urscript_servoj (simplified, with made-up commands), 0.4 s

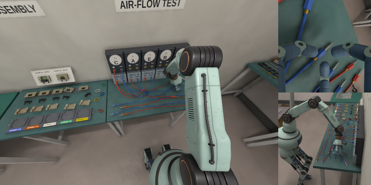R joints 11 44 89 125 -45 2, 523 -264 45, -1 -61 -79, -87 -38 31, 25, tips 0 -21 132, 18 10 132, -18 10 133. Torso joints 254. Base. Head -10 54. Camera 46 198 693, 58 -10 -81, -17 -98 0
servoj([0.1949, 0.7749, 1.5469, 2.1895, -0.7921, 0.0342])
rq_move(210)
set_thumb([0.000, -0.021, 0.132])
set_index([0.018, 0.010, 0.132])
set_middle([-0.018, 0.010, 0.133])
set_torso([0.254])
set_base([0.000, 0.000, 0.0000])
set_head([-0.1746, 0.9426])

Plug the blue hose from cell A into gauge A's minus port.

servoj([0.2100, 0.8057, 1.5760, 2.1537, -0.7645, 0.1225])
rq_move(220)
set_thumb([0.000, -0.020, 0.132])
set_index([0.015, 0.009, 0.132])
set_middle([-0.015, 0.009, 0.132])
set_head([-0.1769, 0.9402])
